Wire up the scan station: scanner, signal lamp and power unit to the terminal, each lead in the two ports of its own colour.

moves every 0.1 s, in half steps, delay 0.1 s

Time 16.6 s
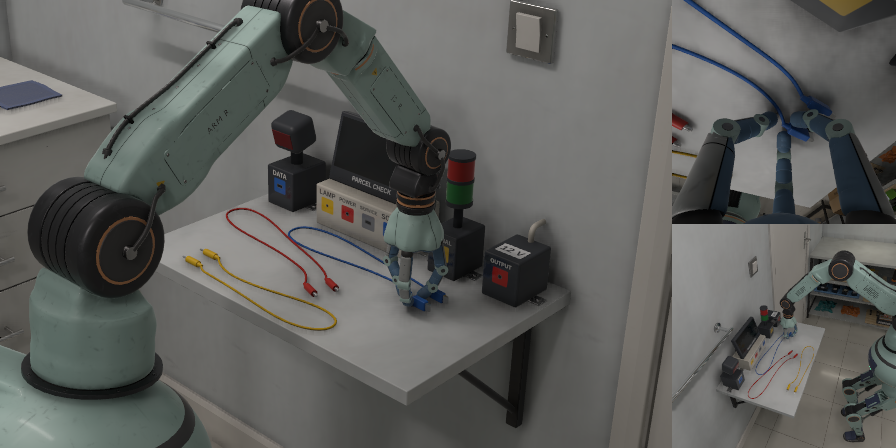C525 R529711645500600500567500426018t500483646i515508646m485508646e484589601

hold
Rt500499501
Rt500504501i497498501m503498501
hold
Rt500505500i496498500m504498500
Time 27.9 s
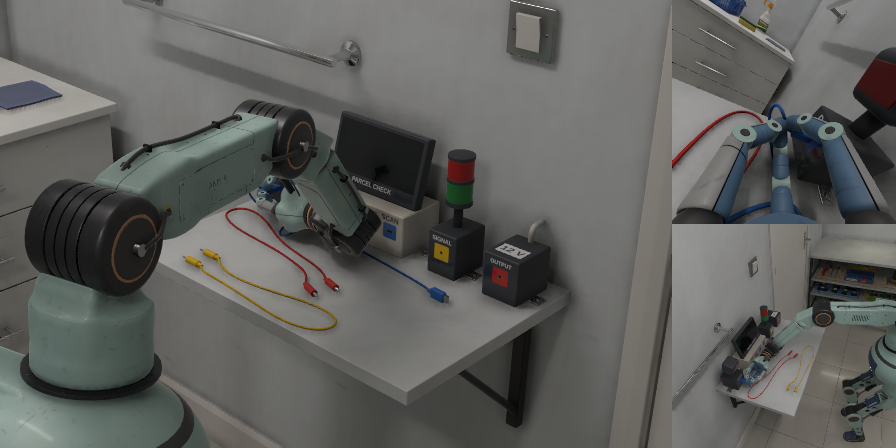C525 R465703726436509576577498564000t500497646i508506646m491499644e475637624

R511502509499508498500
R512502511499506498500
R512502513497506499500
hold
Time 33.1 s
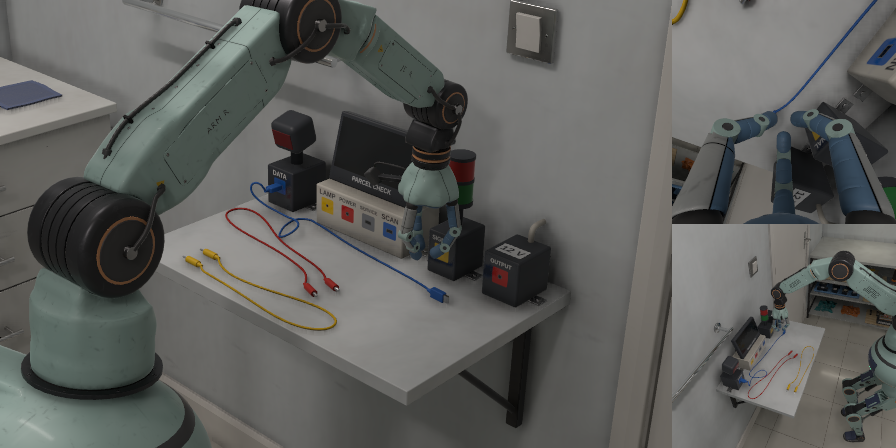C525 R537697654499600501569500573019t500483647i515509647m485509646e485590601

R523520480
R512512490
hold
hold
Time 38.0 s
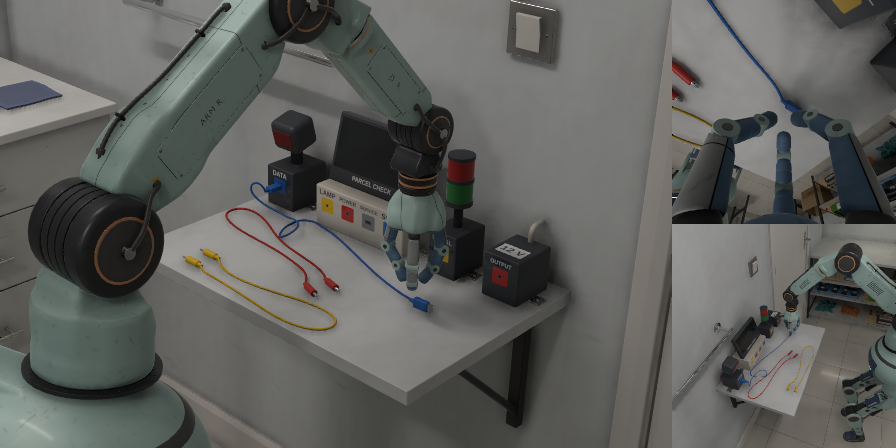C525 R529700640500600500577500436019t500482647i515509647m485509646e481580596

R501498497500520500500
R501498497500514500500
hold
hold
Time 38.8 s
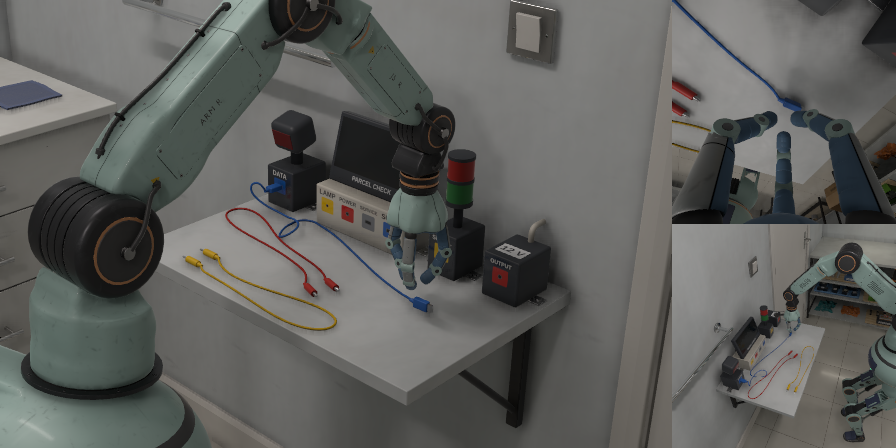C525 R529702641500600500570500429019t500482647i515509647m485509646e482582597

R500532513502492499500
R498530507502494499500
R499524504
R499524503
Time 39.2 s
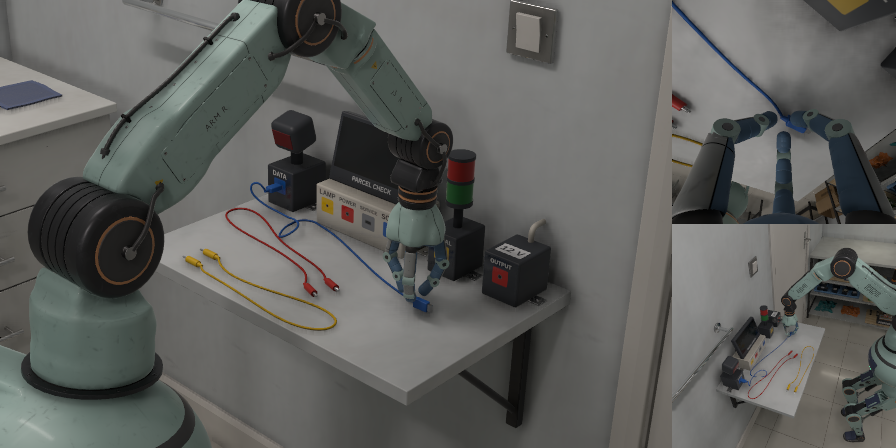C525 R529708643500600500575500433019t500482647i515509647m485509646e483587600

R500520500
R500512500
hold
Rt500505500i496498500m504498500
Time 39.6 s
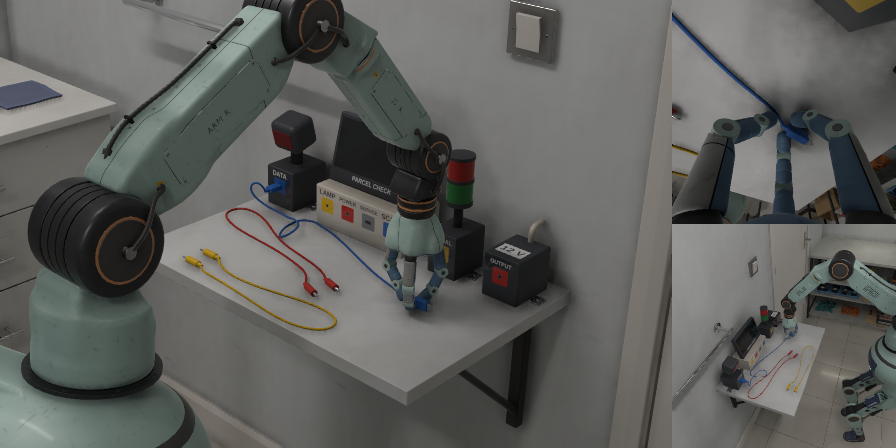C525 R529711644500600501575500433019t500483646i515508646m485509646e484588600

hold
R499504498498500501500t500505500m504498500
Rt500505500i496498500m504498500
Rt500505500i496498500m504498500
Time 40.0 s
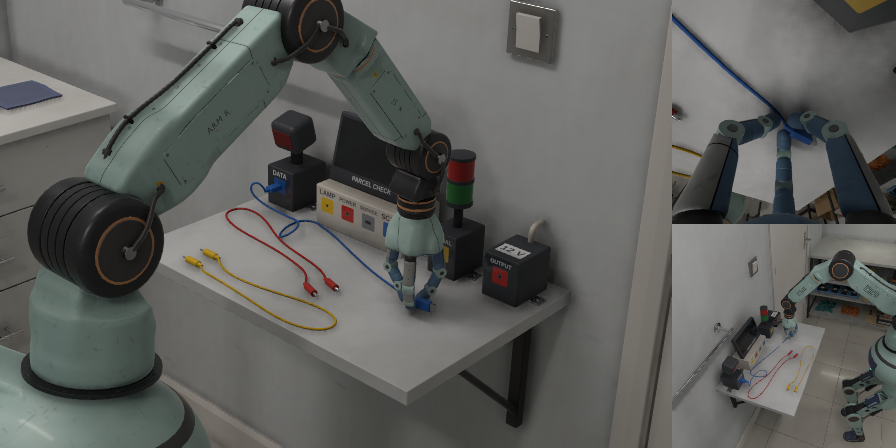C525 R529711644500600500575500433010t500488646i511507646m488507646e484588601

Rt500505500i496498500m504498500
Rt500505500i500499500m500500499
Rt500506500m500501500
Rt500506499i500500499
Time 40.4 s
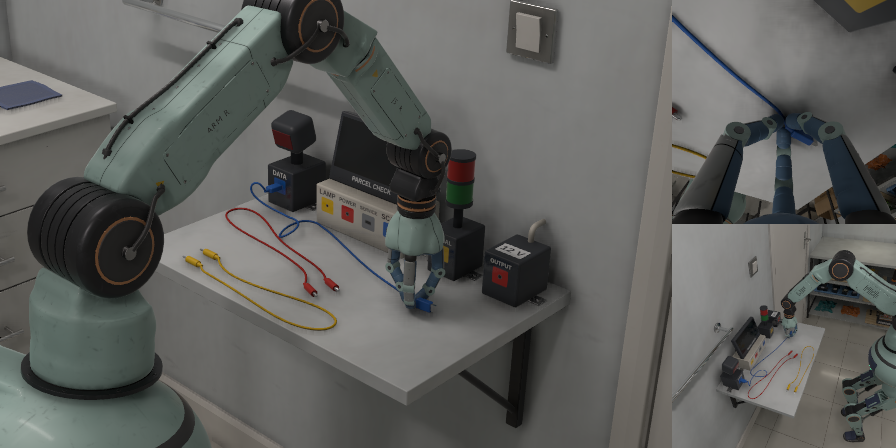C525 R529711644500600500575500433005t500492647i510506647m489506647e484588601

Rt500507499
Rt500504498i495496498m505497498
Rt500509494i487491493m512493493
Rt500515490i480487487m519488487
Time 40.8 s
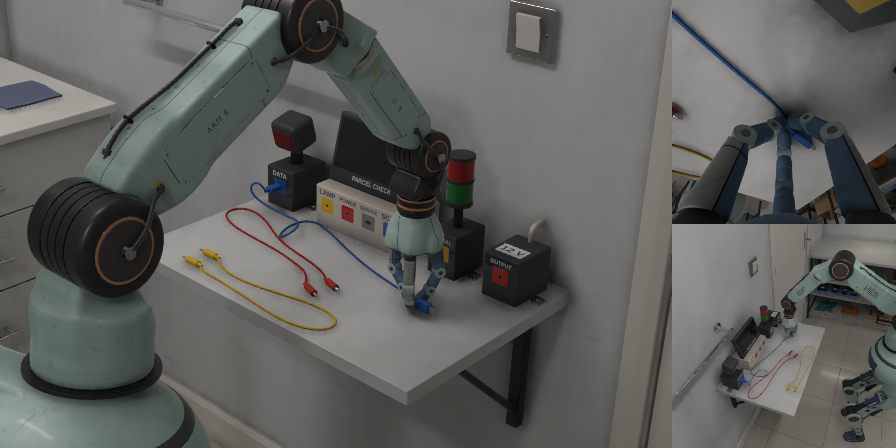C525 R529711644500600500575500433003t500496647i510507647m490506647e484588601

Rt500517489i479487485m520488486
hold
R499500498t500515491m519491488
R500496500i481488487
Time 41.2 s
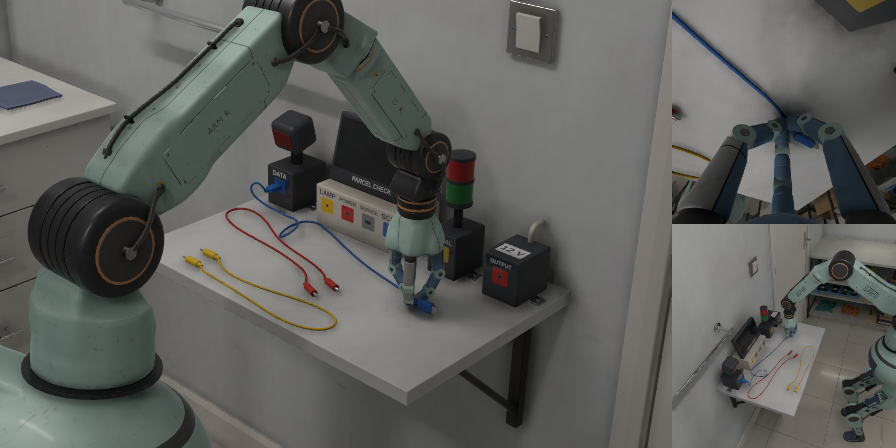C525 R529711643500600500575500433000t500497646i508506646m493501644e484588601

R500492500t500513492i483489489m514495491
R500486500t500509496i488493494m509498496
R500480500t500507496i491494495m508499496
R500476500
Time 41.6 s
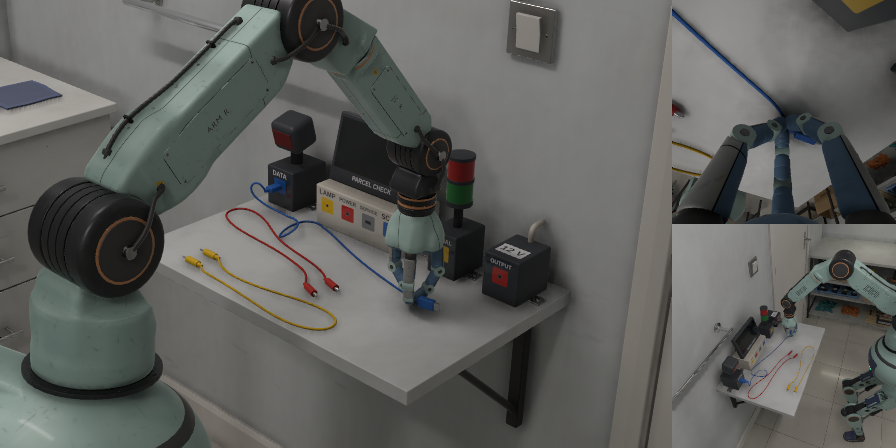C525 R529709643500600500575500433000t500497647i508505646m491502645e483586600

R500474500m509498496
R500478500
R500488500
hold
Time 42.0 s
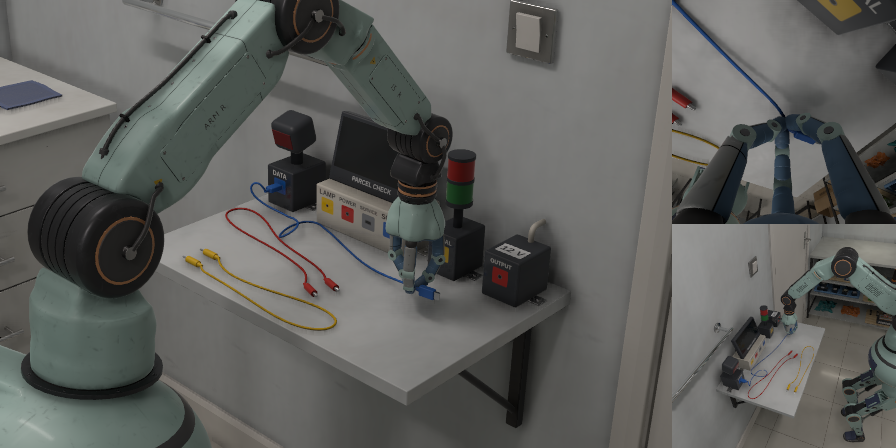C525 R529704643500600500575500433000t500496646i508505646m491503645e482584599

hold
R495480506500492500500
R493460511500484500500
R488450514503478497500
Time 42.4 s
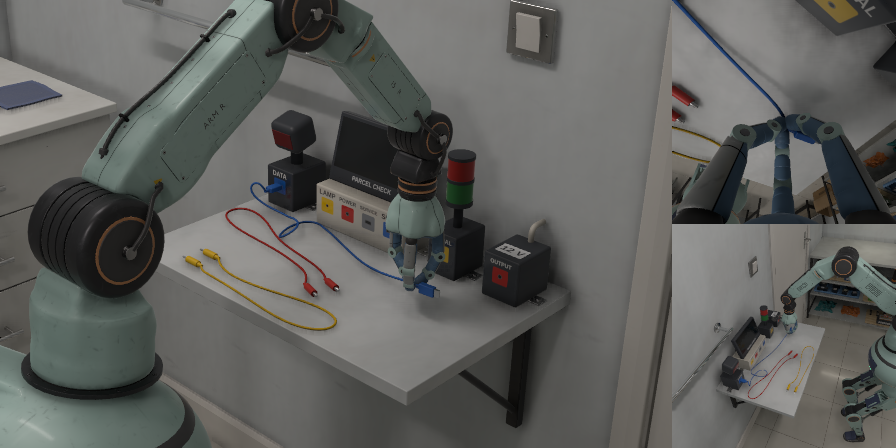C525 R529701644500600500577500436000t500496646i508505646m491503645e480582598

R486452517507474496500
R484464517512472492500
R484480515517472488500t500508495i490494494m510497495
R484490515523474487500t500507496i491495495m509497496
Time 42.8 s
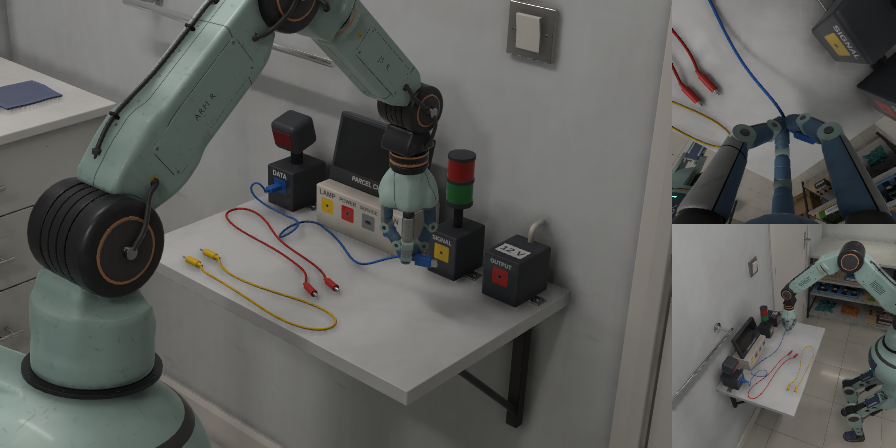C525 R526693648505600507588499452000t500496646i508505646m491503645e475574595

R483496514526474488500
R485500513526474490500
R485500513525476492500
R487498512525476492500
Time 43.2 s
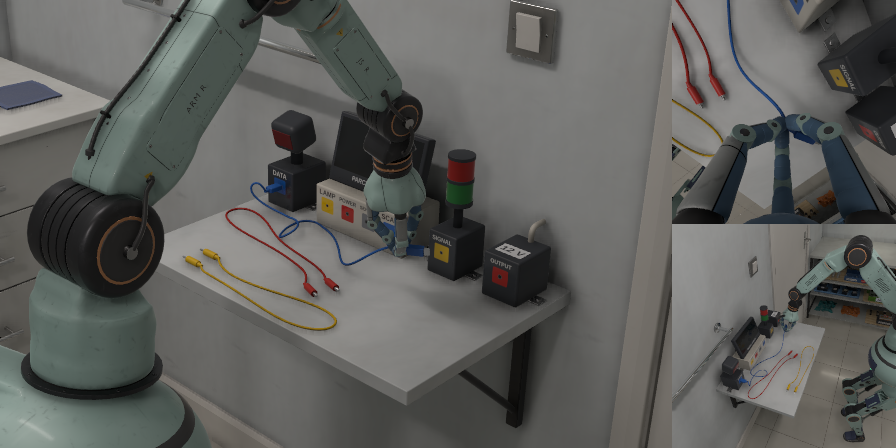C525 R522692652510596527595499470000t500496646i508505646m491502645e472570591

R487500510527474492500
R487500510527474494500
R487498512528474496500
R488498516529474497500
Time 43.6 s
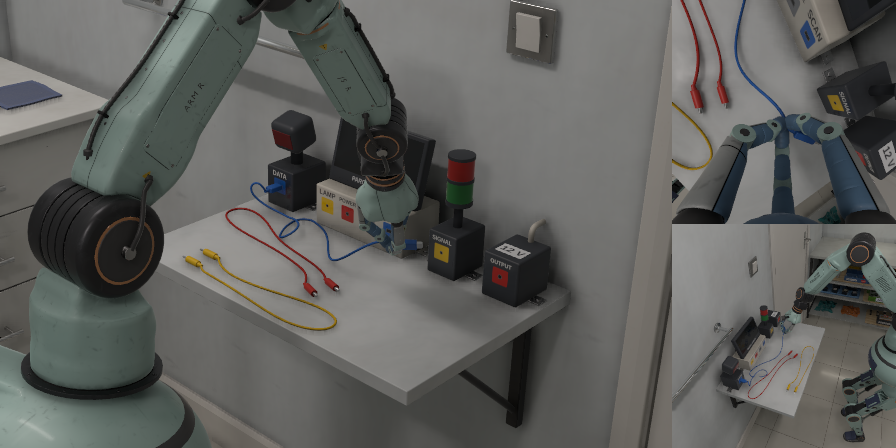C525 R519691654508588546599498488000t500496646i508505646m491502645e473569589

R490500516529474497500
R490500516529474499500
R490500514530474501500
R490498514530476501500
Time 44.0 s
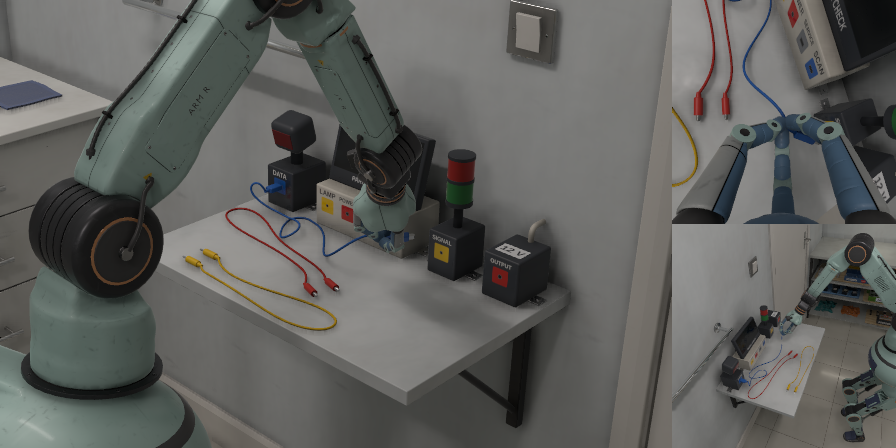C525 R517691658498577564600497506000t500496646i508505646m491502645e479572588

R490500514530476503500t500508496i490494494m510497495
R488502516529474506500m509498496
R490502516527474506500t500509495i489493493m511496494
R490500516528474508500t500507496i491494495m509498496
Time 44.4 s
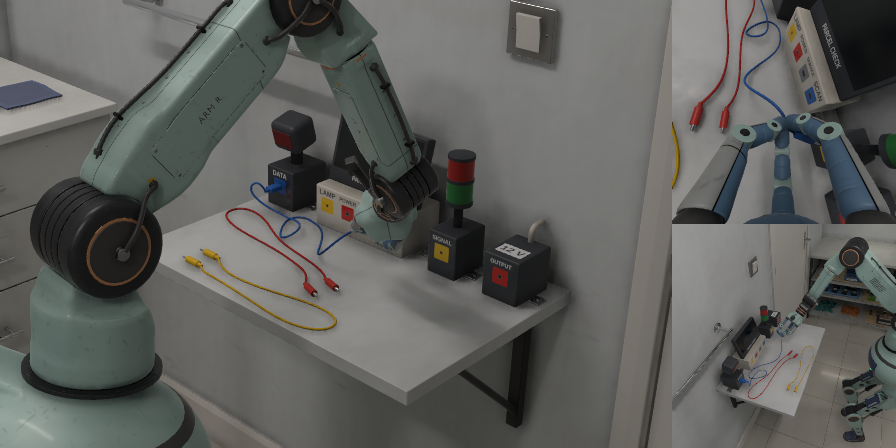C525 R514691662483561577597497524000t500497646i508505646m491503645e486580589

R490500516528476510500t500509495i489493493m511496494
R490502516526476511500t500508495i490494494m510497495
R490502516524476511500t500507496i491494495m509498496
R490502516525476513500
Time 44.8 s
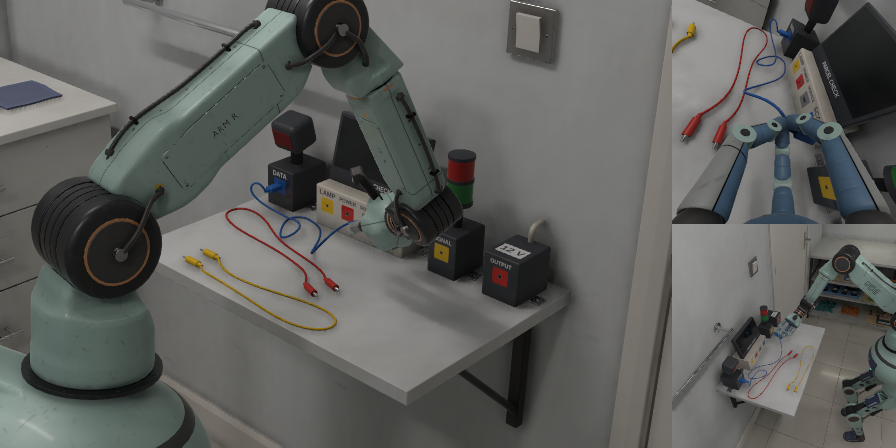C525 R511690665464544583591497541000t500497646i508505646m491503645e494591591

R490502516524476516500
R491504518524476516500t500508496i490494494m510497495
R492504521522476516500
R496508526517480516500t500507496m509497496
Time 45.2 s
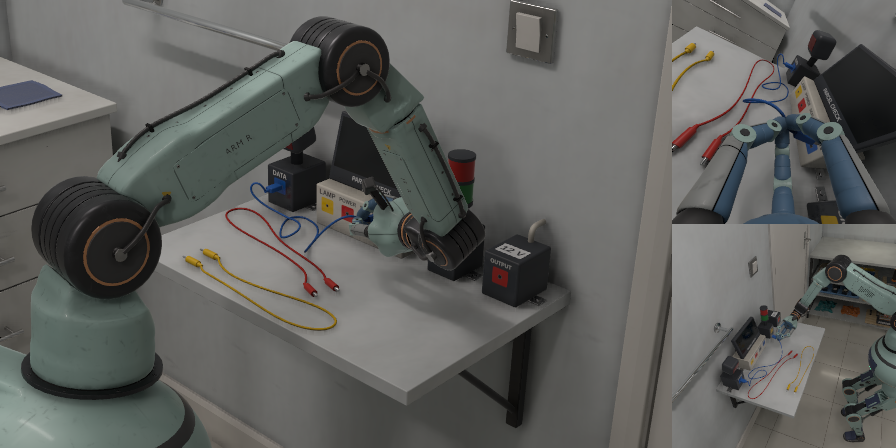C525 R508690669446524580582498557000t500497646i508505646m491503645e500606595

R500512527514482512500t500508495m510497495
R502514527511486509500t500507496m509497496
R503512522508492506500
R502506512503496503500i491494495
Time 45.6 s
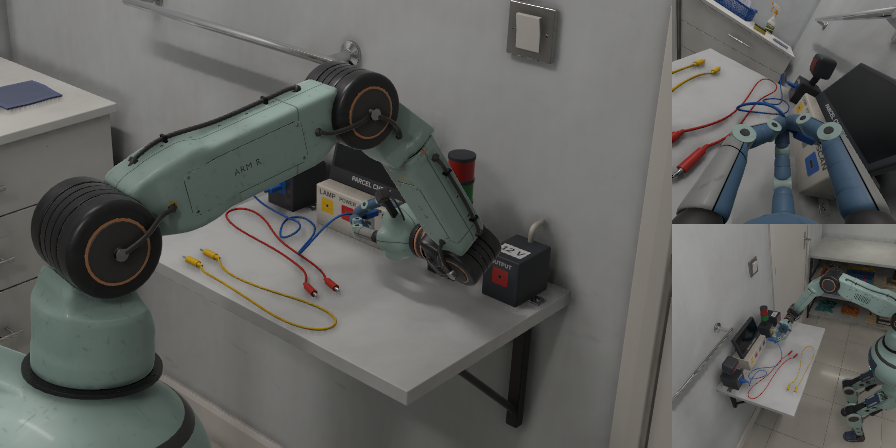C525 R508692674434512574575499567000t500497646i508505646m491503645e502619598

R501502502501500502500
hold
hold
hold
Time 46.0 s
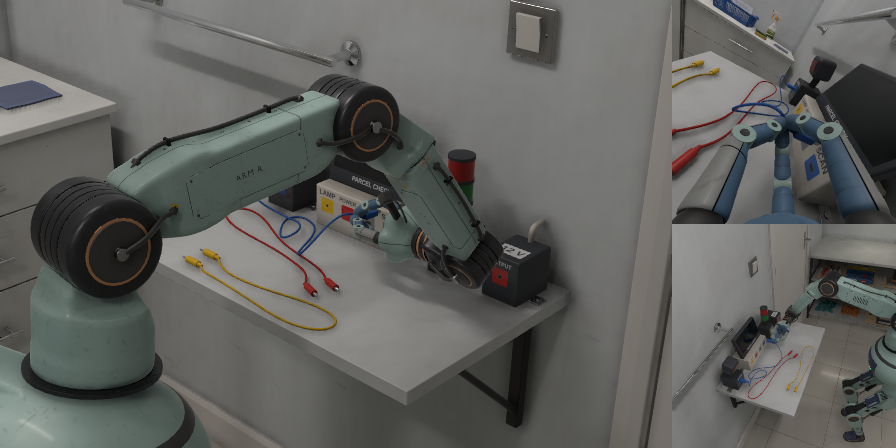C525 R508693675433511574574499567000t500497646i508505647m491503646e502620598

R504510501501500502500
R506522500501498502500
R508526498501498504500
R508526498501498504500
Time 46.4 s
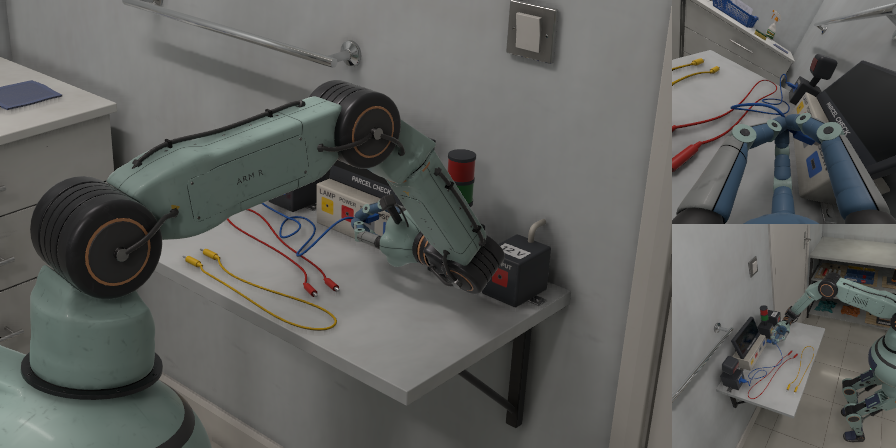C525 R509696675433510573573500568000t500496646i508505647m491503646e503625598

R508526500501498504500
R509526501
R510520505
R510516505502500499500
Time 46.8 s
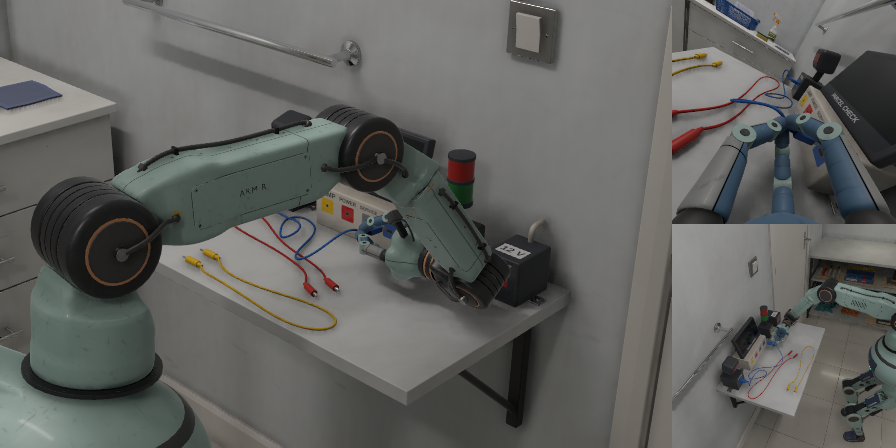C525 R511701675431507572573501569000t500496646i508505647m491503646e504633598

R508512506
R508508504
R505504503
hold
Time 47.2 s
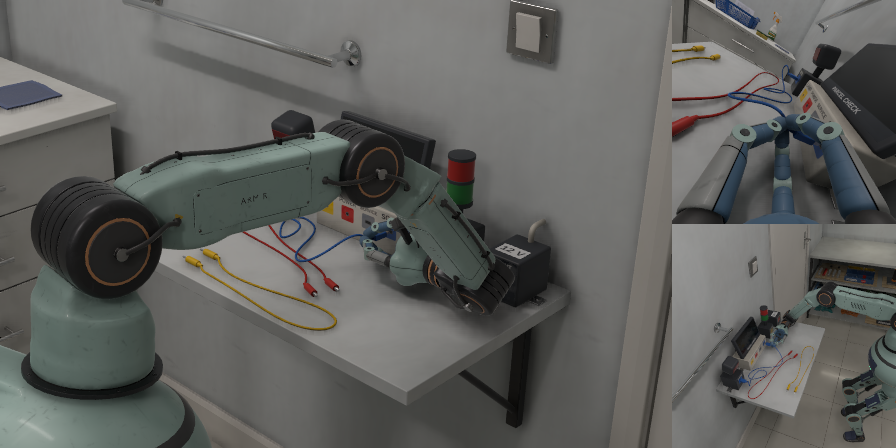C525 R512703676431507572572501569000t500496646i508505647m491503646e505637598

hold
hold
hold
R499500503499498503500
hold
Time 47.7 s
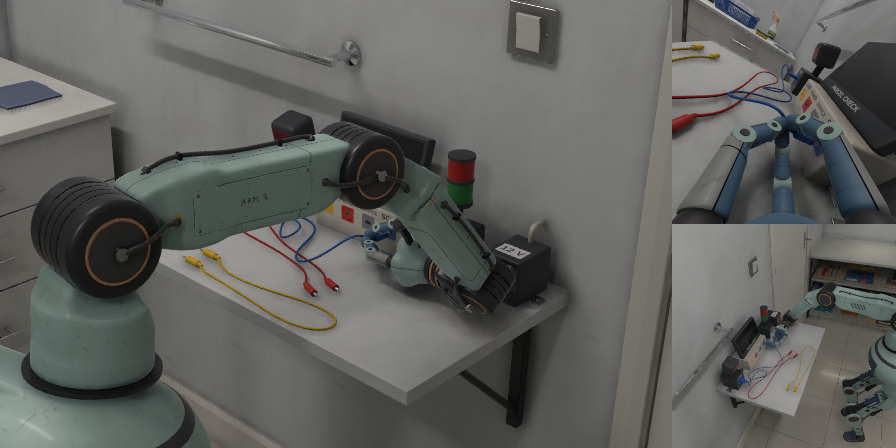C525 R513703676431507572572501569000t500496646i508505647m491503646e505637598

R501500504
R503500503
R503500503
R505500503
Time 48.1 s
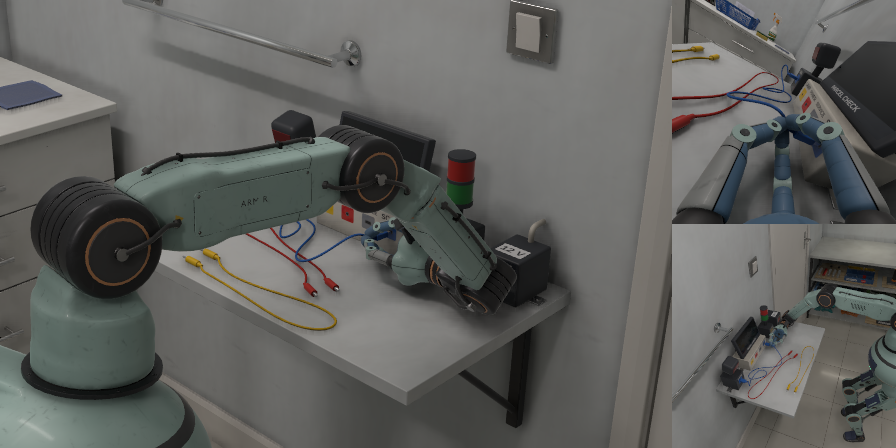C525 R513703677431507572572502569000t500496646i508505647m491503646e504638598

R505500503
R503500503
R504500505
Rt500509495i490494494m510497495
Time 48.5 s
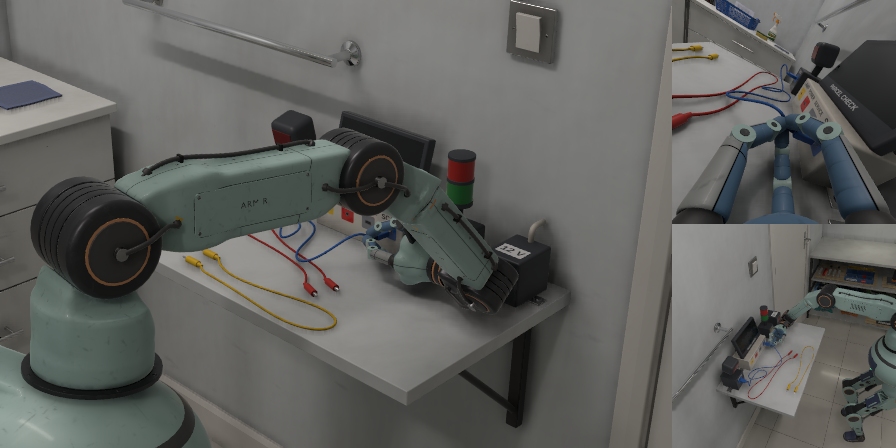C525 R514703678431507572572502570000t500496647i508504647m491502645e504639598

Rt500510494i488493492m512496493
Rt500512493i486492491m514495492
Rt500514492i484491489m516494491
Rt500515491i482490487m518493489
Rt500523484i473485477m527488479
R505500503t500529477i466481467m534484470
R507500502t500529477m534484469
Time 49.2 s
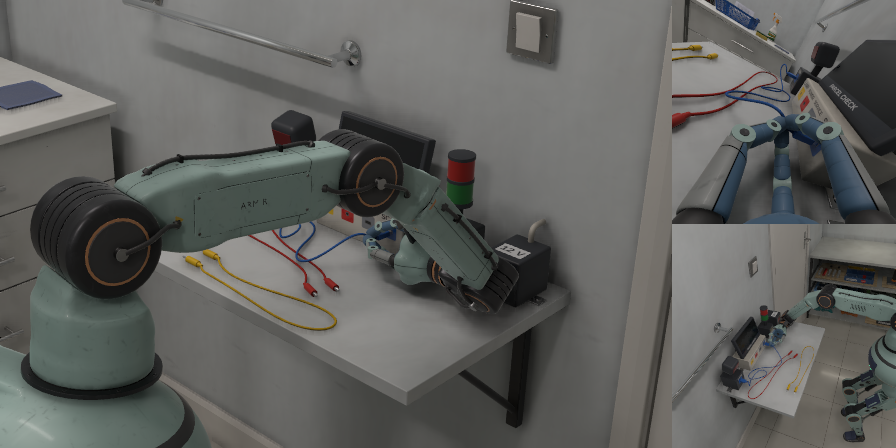C525 R514703678430507572572502570000t500496646i507504646m492501645e504640598

R509500501
R508498504499502498500
R508498506499504498500i466481467
R507500508499506498500t500529477
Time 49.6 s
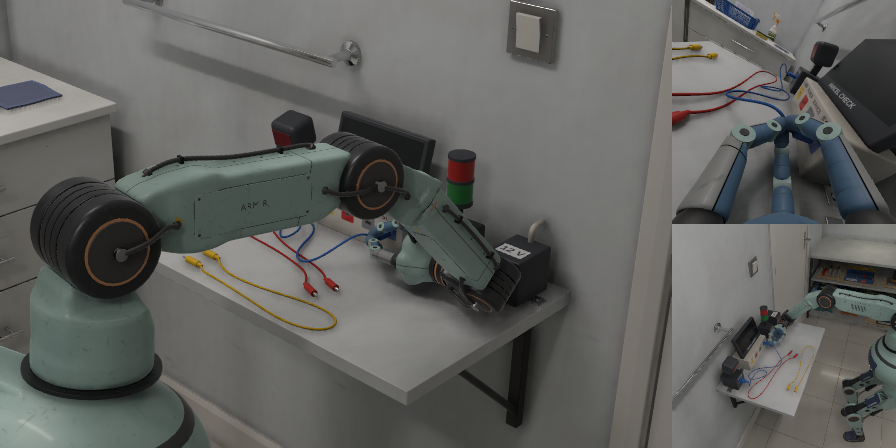C525 R515703678431507572572502569000t500496646i506503645m492501644e505640598

R507500508499506496500m533485470
R507498508499506496500
R509498508499508498500
R509500508499508498500
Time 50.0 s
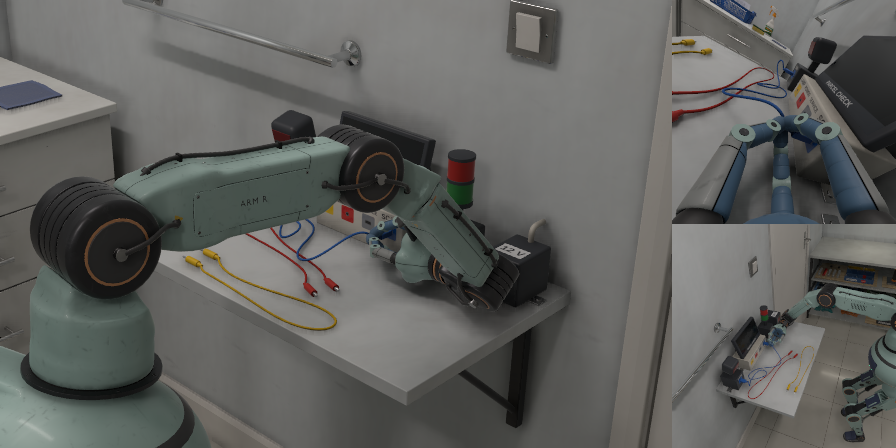C525 R515703679434509574575501566000t500496646i506502645m492500644e505637598

R509500508499506496500
R509500510499506496500
R510500512499508496500
R510500512499508496500
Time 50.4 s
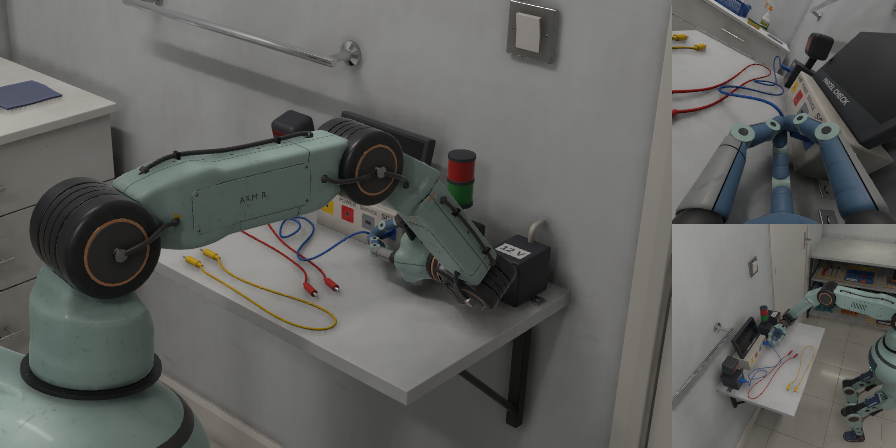C525 R516703679437511577577500563000t500495647i506501645m492498644e504634598

R510500513499508498500t500532476
R513500515499506498500
R510500513
R510500513
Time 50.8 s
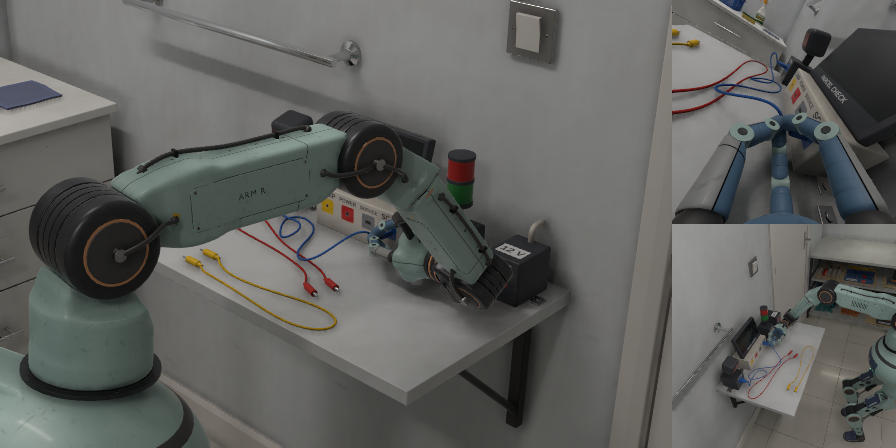C525 R516703679439512579579499561000t500494647i506500645m492497644e504633598

Ri468484469
hold
R511500515
R514500517
R514500519
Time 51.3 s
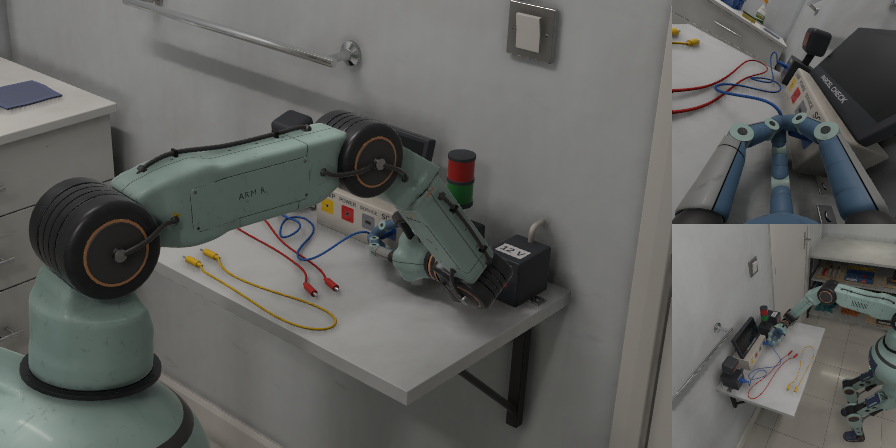C525 R516703679439512579579499561000t500493647i506500645m492497644e504633598

R515500521
R510500513
R501500502
R494498495499502496500m533489471
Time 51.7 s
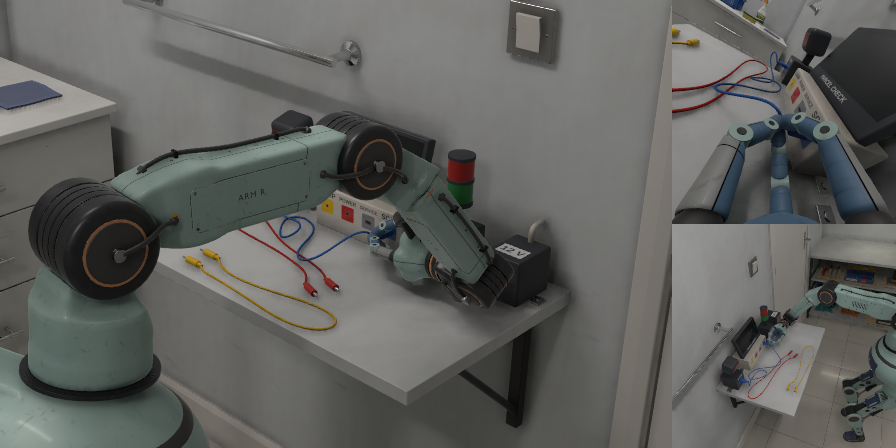C525 R516703679439512579579499561000t500493647i506499645m492497644e504632598

R491498492496500493500t500532477i469486471m532489473
R491498492491500492500t500528480i471487474m528488476
R492498496488500489500t500512490i485494488m515495489
R495498497487498485500t500494498i503503499m499504500
